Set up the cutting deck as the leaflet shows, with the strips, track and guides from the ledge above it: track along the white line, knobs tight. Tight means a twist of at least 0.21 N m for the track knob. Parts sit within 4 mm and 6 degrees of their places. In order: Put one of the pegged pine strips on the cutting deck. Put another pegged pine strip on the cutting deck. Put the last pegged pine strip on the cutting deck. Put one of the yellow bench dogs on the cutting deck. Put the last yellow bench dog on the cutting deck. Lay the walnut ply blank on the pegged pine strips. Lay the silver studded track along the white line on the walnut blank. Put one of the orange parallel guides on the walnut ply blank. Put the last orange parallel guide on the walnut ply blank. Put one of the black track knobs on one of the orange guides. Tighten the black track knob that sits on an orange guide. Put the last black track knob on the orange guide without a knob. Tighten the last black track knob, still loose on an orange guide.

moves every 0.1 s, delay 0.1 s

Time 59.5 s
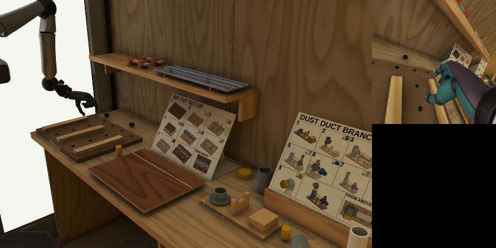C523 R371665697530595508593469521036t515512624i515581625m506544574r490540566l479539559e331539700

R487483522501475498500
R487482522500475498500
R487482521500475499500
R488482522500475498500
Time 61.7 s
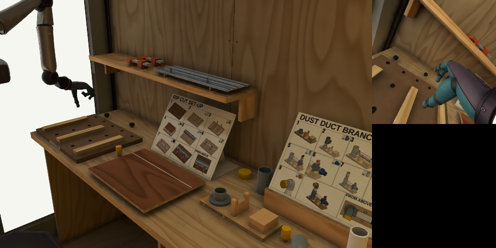C523 R364655710526594522570466562083t515492624i520602625m505578623r490540566l479539559e328531699

Rm500511499
hold
hold
Rm500501500
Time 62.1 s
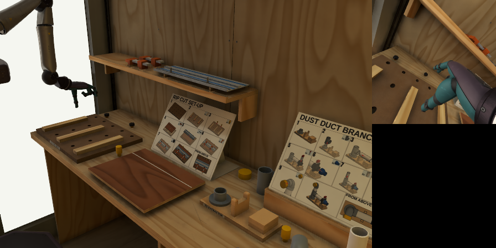C523 R364655710526594522570466562096t515488623i524606624m506605625r490540566l479539559e328531699

R500499498
hold
Re499499499
R500499499
Re497499498
Re496499497
Re496499496
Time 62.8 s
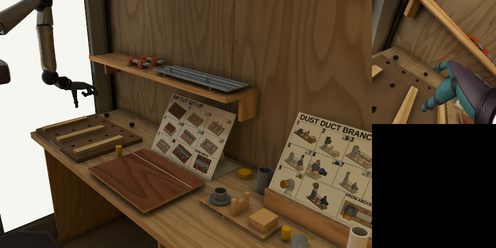C523 R364655710526594522570466562096t515488623i524606624m506606625r490540566l479539559e328531699

Re495499495
Re495498494
Re494498494
R500498499e493498493
